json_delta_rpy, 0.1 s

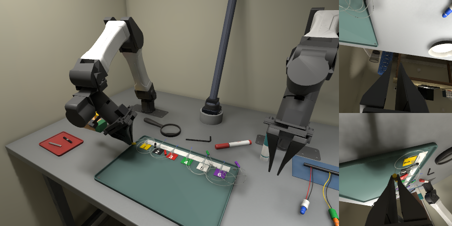R 360 -164 46, -29 57 -77, -95 -22 20, 7. L 361 257 120, 61 -9 -79, 12 99 -1, 14. Camera 751 217 422, -77 -44 -46, -49 87 -1

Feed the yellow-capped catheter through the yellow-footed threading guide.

{"right": {"position": {"x": -1.6, "y": 0.9, "z": -1.2}, "rotation": {"roll": -0.1, "pitch": 0.3, "yaw": 0.2}, "grip": 0.08}}
